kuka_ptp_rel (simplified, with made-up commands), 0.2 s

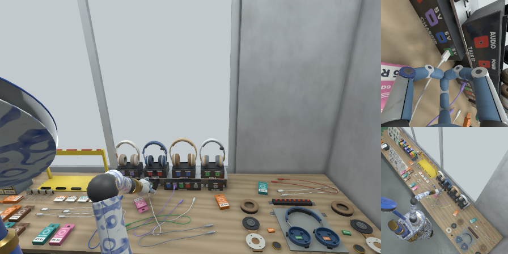R joints -36 25 -22 107 -78 15 152, 666 101 56, 77 -15 -63, 25 -83 51, 2, tips 0 -11 131, 7 4 129, -8 5 130. Torso joints 325. Base. Camera -312 -239 784, 94 8 -33, 7 -100 -4

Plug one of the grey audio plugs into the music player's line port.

PTP_REL {A1 2.29, A2 -5.81, A3 3.26, A4 2.41, A5 11.52, A6 8.53, A7 -7.91}
GRIP(20.9)
SET_thumb({thumb_x 0.0, thumb_y -2.3, thumb_z 0.7})
SET_index({index_x 2.2, index_y 1.1, index_z 1.1})
SET_middle({middle_x -2.6, middle_y 1.4, middle_z 1.2})
